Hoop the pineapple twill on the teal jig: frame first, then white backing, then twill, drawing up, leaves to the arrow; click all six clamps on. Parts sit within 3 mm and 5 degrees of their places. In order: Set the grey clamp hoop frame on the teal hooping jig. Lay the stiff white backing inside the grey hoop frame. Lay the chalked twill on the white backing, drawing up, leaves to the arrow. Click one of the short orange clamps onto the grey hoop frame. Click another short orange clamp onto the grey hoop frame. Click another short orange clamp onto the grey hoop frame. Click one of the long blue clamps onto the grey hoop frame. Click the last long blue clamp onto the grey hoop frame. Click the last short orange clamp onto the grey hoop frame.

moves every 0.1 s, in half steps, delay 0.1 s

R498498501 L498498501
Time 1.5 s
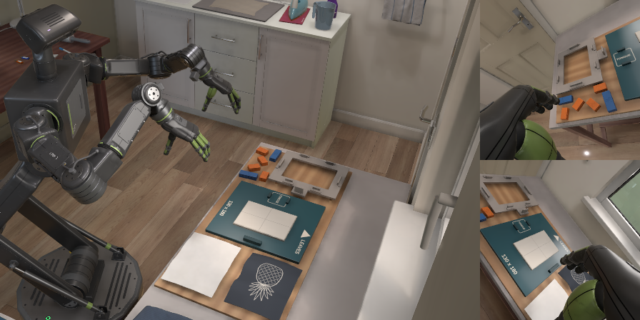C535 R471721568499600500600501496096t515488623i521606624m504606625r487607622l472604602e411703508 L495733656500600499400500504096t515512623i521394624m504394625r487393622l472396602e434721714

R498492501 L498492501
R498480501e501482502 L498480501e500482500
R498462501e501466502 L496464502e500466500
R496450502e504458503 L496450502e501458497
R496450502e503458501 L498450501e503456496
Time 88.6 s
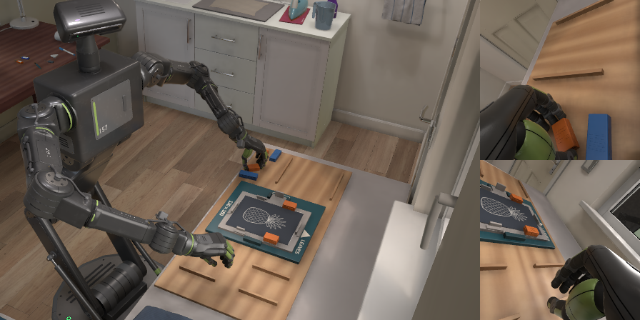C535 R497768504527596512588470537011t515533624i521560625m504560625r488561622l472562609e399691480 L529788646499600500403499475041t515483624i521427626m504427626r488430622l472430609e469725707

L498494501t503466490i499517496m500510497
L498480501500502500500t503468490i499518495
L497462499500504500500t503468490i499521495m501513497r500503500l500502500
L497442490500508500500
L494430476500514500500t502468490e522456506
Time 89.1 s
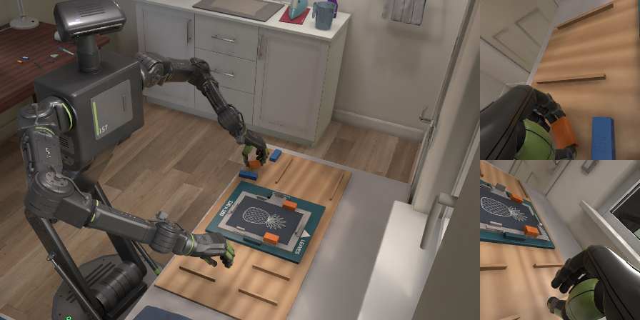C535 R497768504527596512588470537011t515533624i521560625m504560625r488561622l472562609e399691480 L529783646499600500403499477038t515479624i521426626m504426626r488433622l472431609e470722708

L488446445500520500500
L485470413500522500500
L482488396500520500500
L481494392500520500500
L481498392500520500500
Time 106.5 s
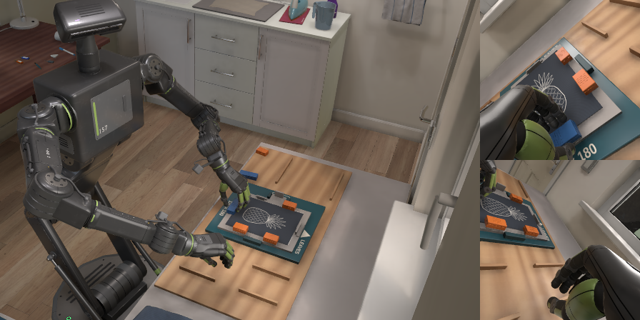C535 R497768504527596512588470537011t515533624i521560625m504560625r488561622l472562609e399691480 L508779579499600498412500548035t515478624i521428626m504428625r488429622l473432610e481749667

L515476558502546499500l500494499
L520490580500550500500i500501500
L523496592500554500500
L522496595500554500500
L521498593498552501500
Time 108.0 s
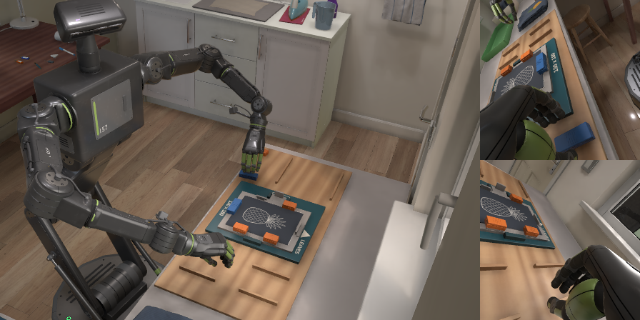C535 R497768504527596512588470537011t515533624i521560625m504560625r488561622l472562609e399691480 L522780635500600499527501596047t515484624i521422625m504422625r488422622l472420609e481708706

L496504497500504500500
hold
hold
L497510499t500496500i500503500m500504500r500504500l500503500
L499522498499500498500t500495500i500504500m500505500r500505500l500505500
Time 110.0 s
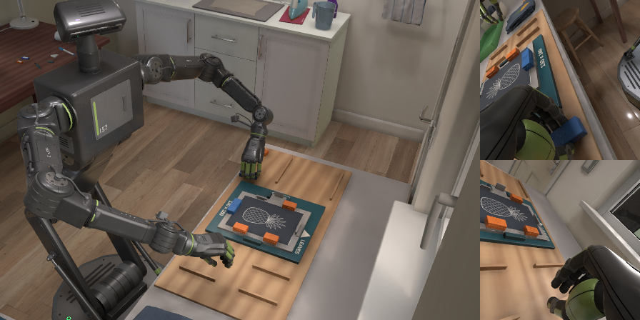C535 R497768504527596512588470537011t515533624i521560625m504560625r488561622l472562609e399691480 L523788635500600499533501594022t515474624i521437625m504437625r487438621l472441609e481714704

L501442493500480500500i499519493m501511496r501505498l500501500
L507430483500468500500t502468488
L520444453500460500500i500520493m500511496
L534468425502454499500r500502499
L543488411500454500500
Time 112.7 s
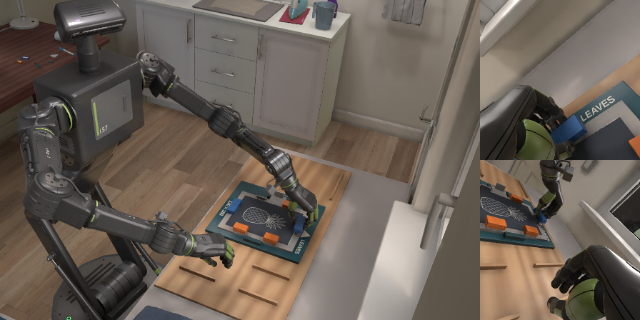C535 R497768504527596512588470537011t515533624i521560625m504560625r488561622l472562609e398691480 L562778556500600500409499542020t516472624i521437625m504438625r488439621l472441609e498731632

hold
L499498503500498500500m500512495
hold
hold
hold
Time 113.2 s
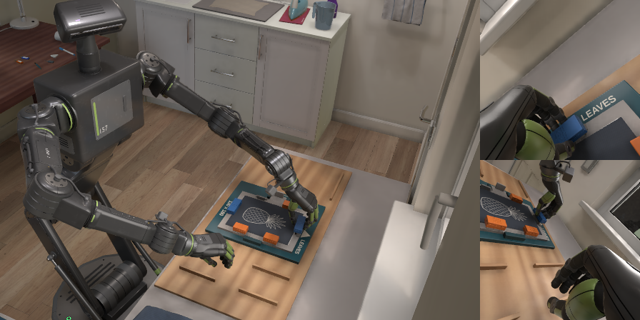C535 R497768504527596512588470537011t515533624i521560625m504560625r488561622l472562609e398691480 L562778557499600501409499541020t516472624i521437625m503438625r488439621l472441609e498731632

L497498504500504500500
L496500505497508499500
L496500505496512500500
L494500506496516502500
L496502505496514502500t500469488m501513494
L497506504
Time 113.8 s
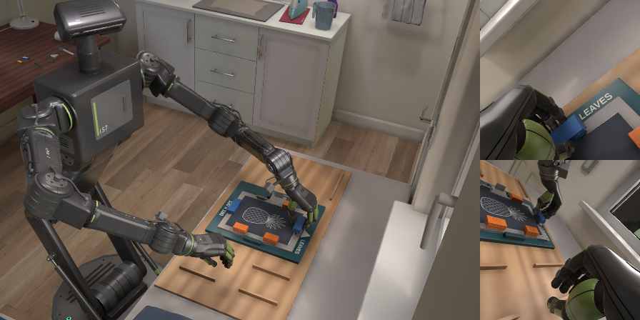C535 R497768504527596512588470537011t515533624i521560625m504560625r488561622l472562609e398691480 L562779557499600498413500549020t516472624i521437625m503438625r488439621l472441609e498732634

L497508504
L496508502
L498508501
L496508502
L496508505
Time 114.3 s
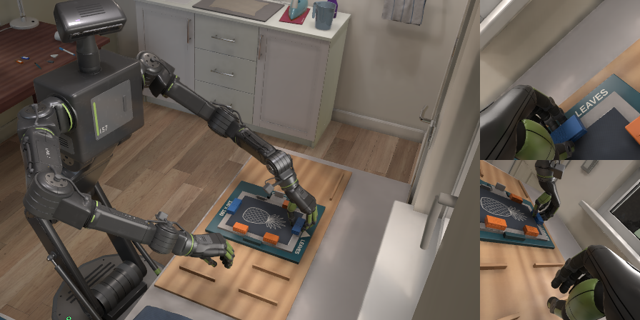C535 R497768504527596512588470537011t515533624i521560625m504560625r488561622l472562609e398691480 L562781557499600498414500552020t516473624i521437625m503438625r488439621l472441609e498733635

L496510505
L494514506r500502500
L495520507
L493524508
L493528508
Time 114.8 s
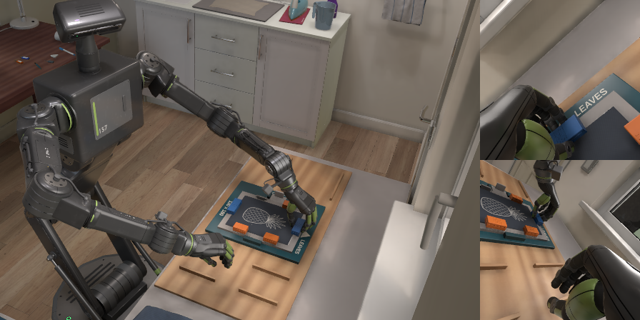C535 R497767504527595512588470537011t515533624i521560625m504560625r488561622l472562609e399691480 L562782557500600497414502552020t516473624i521437625m503439625r487439621l472441609e497734635

L491532509
L491536512t503467487i499517494m501510497r500503499
L491540512
L491544512
L489548513
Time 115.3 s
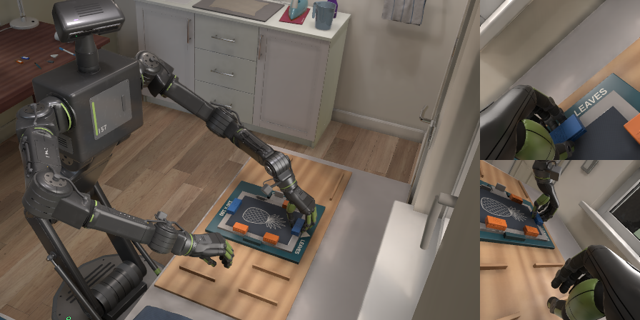C535 R496767504527595512588470537011t515533624i521560625m504560625r488561622l472562609e399691480 L561782557501600496415503552020t516472624i521437625m503438625r487440621l472441609e497734635

L490552515
L503500501501500502500
L501500502502500504500
hold
hold
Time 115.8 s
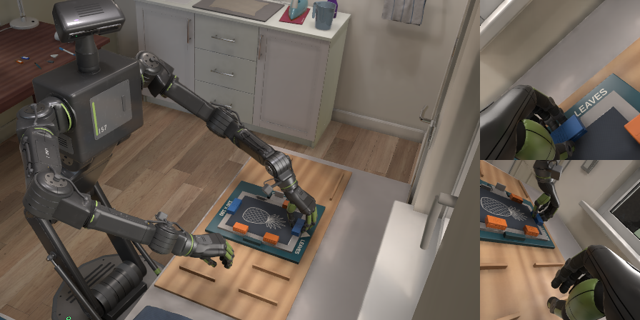C535 R497768504527596512588470537011t515533624i521560625m504560625r488561622l472562609e399691480 L562782557500600496415502552020t517473624i521437625m504439625r487440621l472441609e497734635

hold
hold
L496502505502500504500t501473490i499514495m501508497
Lt500489497i500505498m500503499r500501500
L496500502t500501500i500499500m500499500r500499500l500499500
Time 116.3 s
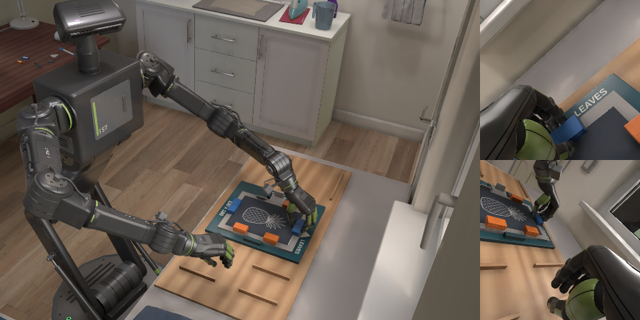C535 R497768504527596512588470537011t515533624i521560625m504560625r488561622l472562609e399691480 L562782557499600497415501552020t517473624i521437625m504438626r487440621l472441609e497734635

L495496503t500503500i500497500m500497500r500497500l500497500
L495482503t500505500i500496500m500496500r500495500l500494500
L497466506t499513500i500486500m500485500r500487500l500480500
L494458531t499519500i500475499m500478499r501482501l500474500
L488462559502502499500t499514500i500483500m500482500l500482500
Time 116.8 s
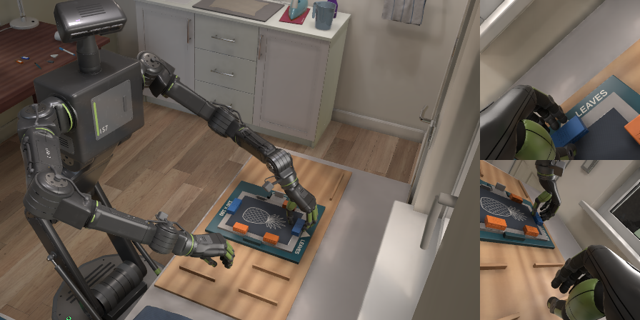C535 R497768504527596512588470537011t515533624i521560625m504560625r488561622l472562609e398691480 L561779558498600497415500552034t516480624i521429626m504431626r487433621l472432610e498733636

L481478583i500493500r500487500l502492500
L480490597500502500500i500501500l501497500
L479498604l500497499
L479498604500502500500
L478498603
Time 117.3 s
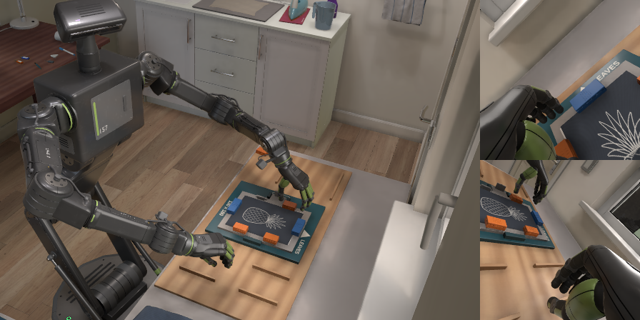C535 R497768504527596512588470537011t515533624i521560625m504560625r488561622l472562609e398691480 L557774580499600498415501553065t515494624i521413625m504413626r487413622l473412610e496734660

L478498603501502502500e479474596
L477498601501504502500e476464595
L478498603e472458590
L479498604500502500500e468450588
L478498603500502500500e464438585
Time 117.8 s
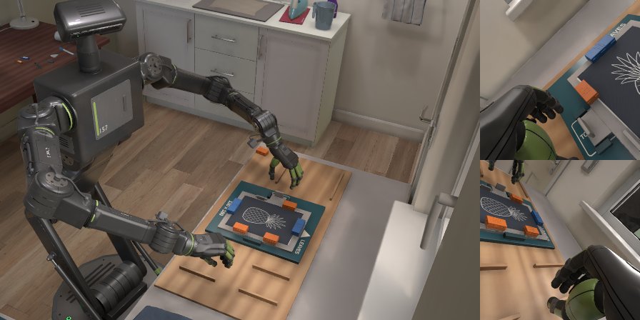C535 R497768504527596512588470537011t515533624i521560625m504560625r488561622l472562609e399691480 L551774609499600498417500555065t515494624i521413625m504413626r487413622l473414610e489726688

L478498603e467422577
L478498603503502501500
L477498601503504501500
L477496601
L477496601500502500500
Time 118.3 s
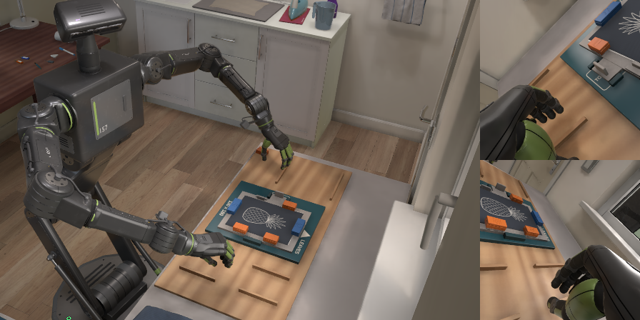C535 R497768504527596512588470537011t515533624i521560625m504560625r488561622l472562609e399691480 L546774637499600499418500557065t515494624i521413625m504413626r487413622l473414610e480702708

L476496599500502500500
L480496588500502500500e487416498
L484498575500502500500e485454501
L485502569e475486513
L484518568502502499500
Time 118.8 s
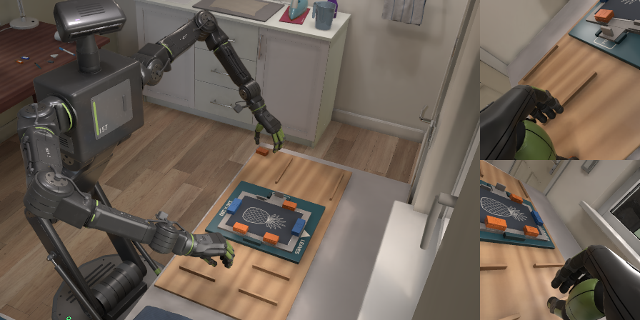C535 R497768504527596512588470537011t515533624i521560625m504560625r488561622l472562609e399691480 L541774663500600499419500559065t515494624i521413625m504413626r487413622l473414610e476675710

L487532555
L489538531
L493532508501502502500
L496516500
L497502499
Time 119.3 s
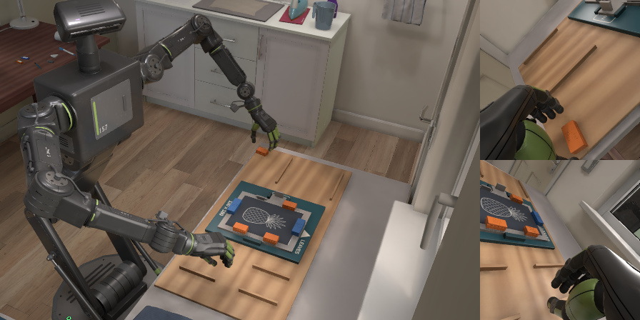C535 R497767504527596512588470537011t515533624i521560625m504560625r488561622l472562609e399691480 L538782674500600500420500560065t515494624i521413625m504413626r487413622l473414610e471681714

hold
hold
hold
hold
L499496498
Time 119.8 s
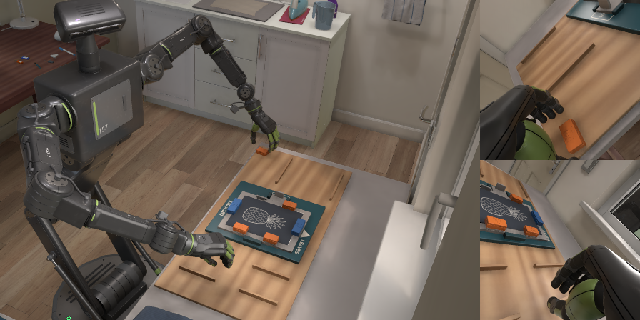C535 R497768504527596512588470537011t515533624i521560625m504560625r488561622l472562609e399691480 L538782674500600500420500560065t515494624i521413625m504413626r487413622l473414610e472682714

L498496496
hold
hold
L497498499t500498500i500501500m500501500r500501500
L497508499499494498500t500495500i500505500m500505500r500505500l500500499
L497520499499490498500t500495500l500500499
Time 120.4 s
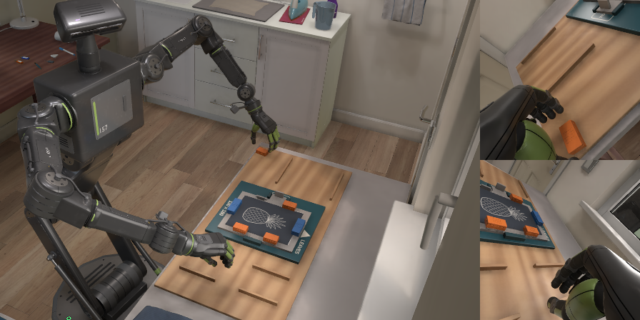C535 R497768504527596512588470537011t515533624i521560625m504560625r488561622l472562609e399691480 L538782674500600500420500560065t515493624i521413625m504413626r487413622l473414610e472682714

L496524497499492498500t500495500i500505500m500505500r500505500l499499499
L497520499t499496500i500505500m500506500r500505500l499497498
L497510499t499496500i500505500m500506500r500505500l499497498
L498502501t500496500i500505500m500506499r500505500l499493498
Lt500496500i500505500m500506500r500505500l499492498
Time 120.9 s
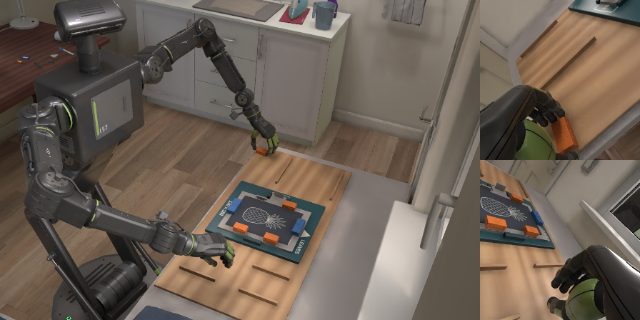C535 R497768504527596512588470537011t515533624i521560625m504560625r488561622l472562609e399691480 L538788673501600499417501555049t515486624i521422625m504422626r487421622l473417611e474684713

Lt500496500i500505500m500506500r500505500
Lt500496500i500505500m500505500r500505500
Lt500501500i500502500m500499500r500505500
Lt501490499i500504499m501503499r500505500
Lt501480496i500508498m501506498l500501500
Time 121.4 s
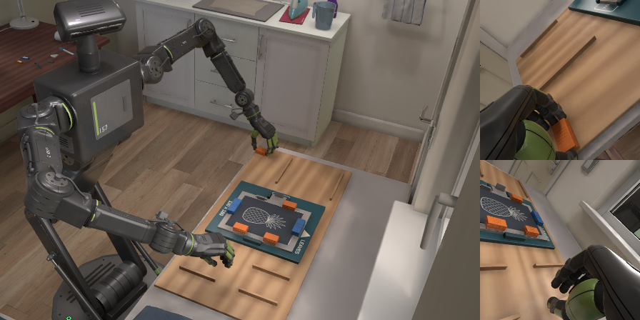C535 R497768504527596512588470537011t515533624i521560625m504560625r488561622l472562609e399691480 L538788674501600499417501555042t515485625i521427626m504428626r487429622l472410609e474684713

L497494499t502470492i499513496m500509497
L497480499t502467491i499517496m500511497l500502501
L497462499t503467490i499519495m500513496r500502500l500502501
L496440493500498500500i500520495
L497428481501496502500l501500500
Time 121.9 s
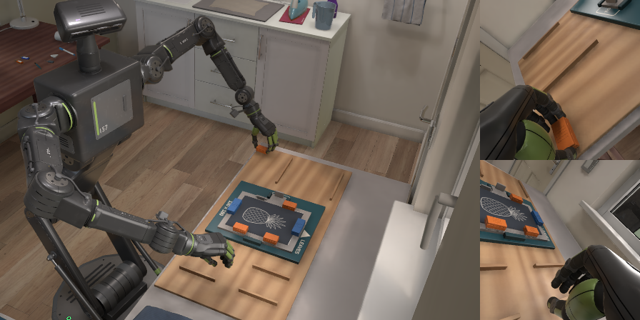C535 R497768504527596512588470537011t515533624i521560625m504560625r488561622l472562609e399691480 L538784674501600499417501555038t515480624i521427625m504427626r487433622l472412609e473681713

L496446454499498510500l500499500
L496474429495500516500
L498488428497500520500
L498494442500500521500
L498498454500498521500e510544506
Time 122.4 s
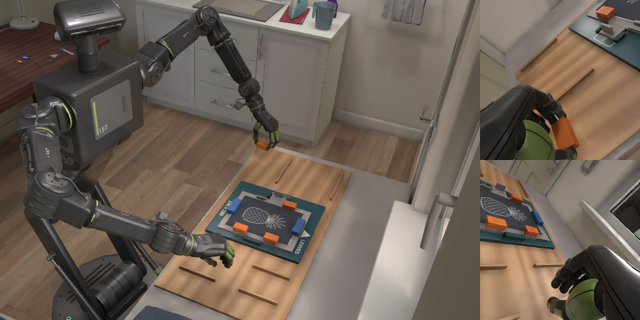C535 R497768504527596512588470537011t515533624i521560625m504560625r488561622l472562609e399691480 L537773661490599498416492554038t515480624i522427625m504427626r487434622l472412610e479670706

L498498458500500521500e501570518
L498498458500500521500e493610524
L497498461503500519500e478662523
L498498462510498518500
L497498456514498517500
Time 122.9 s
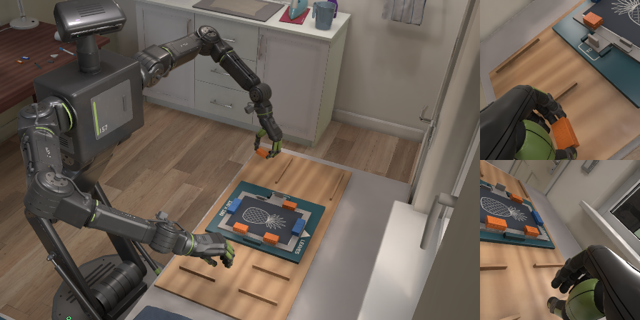C535 R497768504527596512588470537011t515533624i521560625m504560625r488561622l472562609e399691480 L537773649470596499419476554038t515480624i522427625m504427626r487434622l472412610e478695710

L495498448514500517500e529606439
L497498447516500517500e534582429
L492500431526498511500e546562416
L489498408539494497500e559546398
L487494396529492478500e541536416
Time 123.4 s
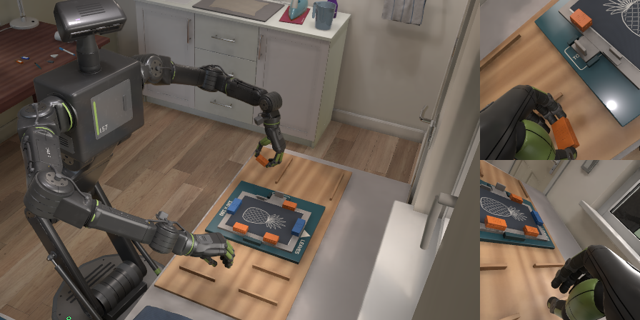C535 R497768504527596512588470537011t515533624i521560625m504560625r488561622l472562609e399691480 L536774635456589513423456547038t515480624i522427625m504427626r487434622l472412610e485724694

L486492394501492461500e509536450
L483494402480496454500e487542475
L481496406473500453500
L484502415473502462500
L489508429478502471500
